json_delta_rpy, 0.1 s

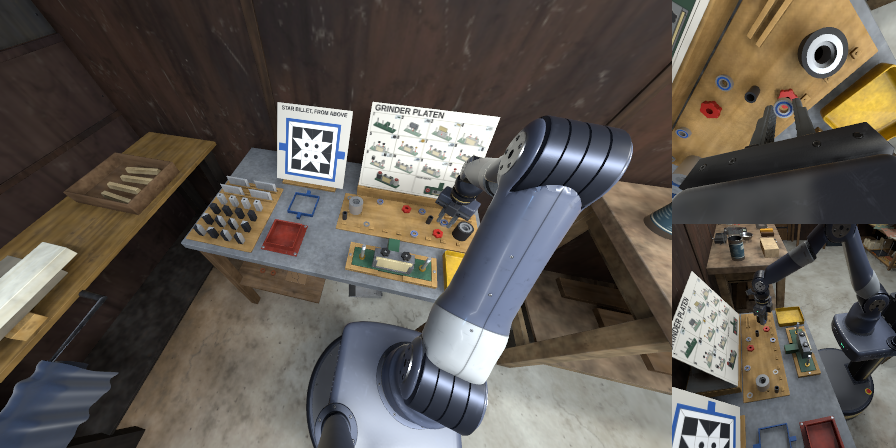R 547 -95 81, 0 0 -100, -51 -86 0, 27. Base. Camera 13 169 703, 57 13 -81, 22 -97 0

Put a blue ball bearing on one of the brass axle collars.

{"arm": {"position": {"x": -19.7, "y": 6.9, "z": 7.7}, "grip": 0.19}}
